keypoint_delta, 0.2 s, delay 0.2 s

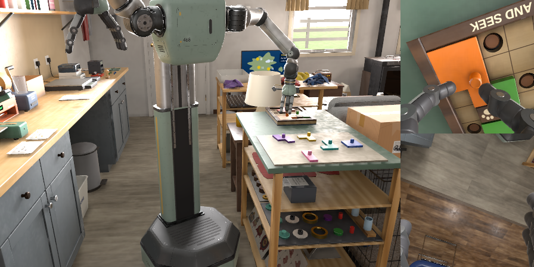R -298 70 975, 0 100 0, 86 0 50, 126, tips 0 -75 145, 23 74 147, 0 74 147, -23 74 147. L 487 509 1835, -3 100 -4, 35 5 94, 25, tips 0 22 145, 23 -100 131, 0 -21 146, -23 -96 134. Base. Camera 1365, -1 33 94, 100 2 0

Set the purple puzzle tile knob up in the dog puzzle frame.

R500500500 L483489407508500496497501511t500500500i500498498m500500500r500493494 B500500500
